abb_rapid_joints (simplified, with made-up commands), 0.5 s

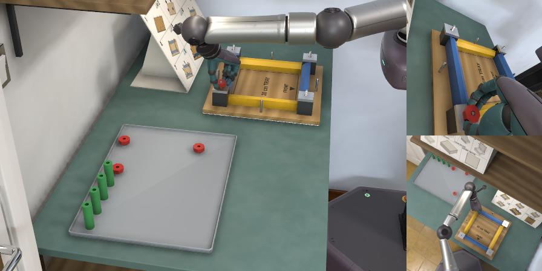R joints -41 88 -80 40 52 109 126, 617 145 891, 0 -1 -100, -62 -79 1, 23, tips 15 28 124, 24 66 125, 6 66 125, -10 43 56, -22 42 51. Torso joints 699. Base. Camera 414 1660 1755, 14 -81 -57, -99 -17 0
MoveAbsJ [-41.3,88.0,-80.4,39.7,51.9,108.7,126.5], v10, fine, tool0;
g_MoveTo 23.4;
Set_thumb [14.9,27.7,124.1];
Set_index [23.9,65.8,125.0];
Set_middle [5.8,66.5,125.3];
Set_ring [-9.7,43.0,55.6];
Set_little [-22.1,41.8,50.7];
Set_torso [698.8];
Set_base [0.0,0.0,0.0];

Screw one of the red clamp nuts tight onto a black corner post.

MoveAbsJ [-50.5,87.1,-81.8,52.8,46.7,94.7,104.5], v150, fine, tool0;
g_MoveTo 38.8;
Set_thumb [14.8,19.4,124.6];
Set_index [24.3,74.0,125.5];
Set_middle [5.8,74.8,125.8];
Set_ring [-9.8,42.0,57.1];
Set_little [-22.1,40.8,51.7];
Set_base [0.0,0.1,0.0];
